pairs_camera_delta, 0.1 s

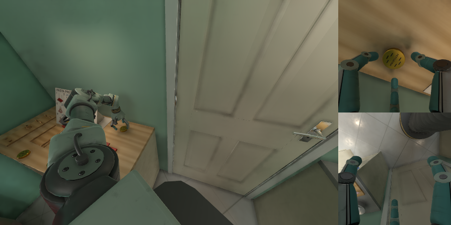R 468 319 246, 0 77 63, -42 -58 70, 142, tips 0 -82 147, 71 41 147, -71 41 147. L -368 104 884, 0 77 64, -77 41 -49, 78, tips 0 47 146, 41 -23 147, -40 -24 147. Base. Head 44 39. Camera 686, 0 -77 -64

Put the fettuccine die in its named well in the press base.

R: position x=+0 y=+0 z=+0 rotation rx=+0.0 ry=+0.0 rz=+0.0 | L: position x=+1 y=-1 z=+0 grip=+1 thumb thumb_x=+0 thumb_y=+0 thumb_z=+0 index index_x=+0 index_y=+0 index_z=+0 middle middle_x=+0 middle_y=+0 middle_z=+0 | base forward=+0 left=+0 turn_left=+0.0
